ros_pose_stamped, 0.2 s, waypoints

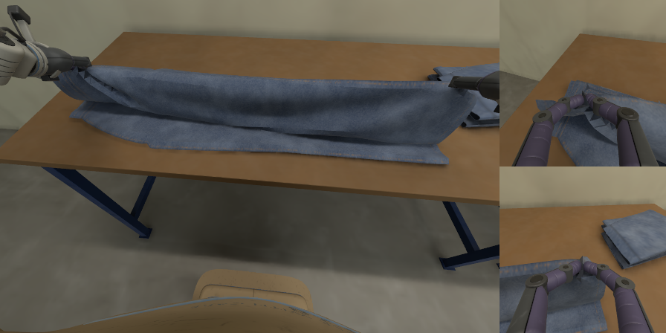R 529 -400 970, 85 -15 -50, -18 -98 0, 0, tips 0 -9 143, 0 7 143. L 568 493 942, 80 29 -52, 34 -94 1, 0, tips 0 10 145, 0 -5 144. Base. Head 6 54. Camera 111 8 1211, 58 6 -81, 10 -100 0
right_pose: {position: {x: 0.5292, y: -0.3998, z: 0.9696}, orientation: {x: 0.862, y: -0.077, z: 0.499, w: 0.044}}
right_gripper: {position: 0.0000}
right_thumb: {thumb_x: 0.0000, thumb_y: -0.0092, thumb_z: 0.1430}
right_index: {index_x: 0.0000, index_y: 0.0074, index_z: 0.1432}
left_pose: {position: {x: 0.5679, y: 0.4932, z: 0.9423}, orientation: {x: -0.858, y: -0.153, z: -0.483, w: 0.082}}
left_gripper: {position: 0.0000}
left_thumb: {thumb_x: 0.0000, thumb_y: 0.0105, thumb_z: 0.1450}
left_index: {index_x: 0.0000, index_y: -0.0054, index_z: 0.1436}
base: {forward: 0.0000, left: 0.0000, turn_left: 0.000}
head: {pan: 0.098, tilt: 0.949}

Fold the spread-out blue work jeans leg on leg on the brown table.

right_pose: {position: {x: 0.5141, y: -0.4005, z: 0.9513}, orientation: {x: 0.869, y: -0.077, z: 0.488, w: 0.043}}
right_thumb: {thumb_x: 0.0000, thumb_y: 0.0173, thumb_z: 0.1266}
right_index: {index_x: 0.0000, index_y: -0.0283, index_z: 0.1170}
left_pose: {position: {x: 0.5565, y: 0.4930, z: 0.9280}, orientation: {x: -0.866, y: -0.154, z: -0.470, w: 0.080}}
left_thumb: {thumb_x: 0.0000, thumb_y: -0.0203, thumb_z: 0.1251}
left_index: {index_x: 0.0000, index_y: 0.0325, index_z: 0.1147}
base: {forward: -0.0011, left: 0.0000, turn_left: 0.000}
